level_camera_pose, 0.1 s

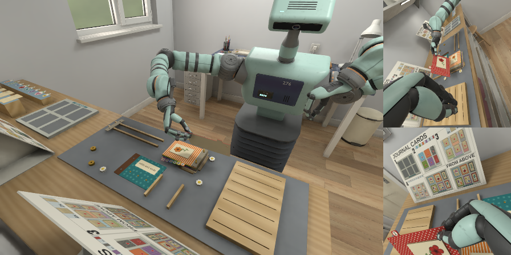R -4 365 469, 86 37 -35, -50 46 -74, 0, tips 13 35 104, 18 42 105, 6 43 104. L 366 293 478, 0 100 0, 100 0 6, 0, tips 12 -34 104, 18 -42 105, 4 -41 105. Base. Camera 1345, 1 58 81, 100 -2 0
R499591367586537465450546426000t500500500i500500500m500500500 L591573370500600500600500506000t500500500i500500500m500500500 B500500500

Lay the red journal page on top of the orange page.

R494592370587537468452558435000t505531481i497476486m499489494 Lt501496499i500503499m500501500
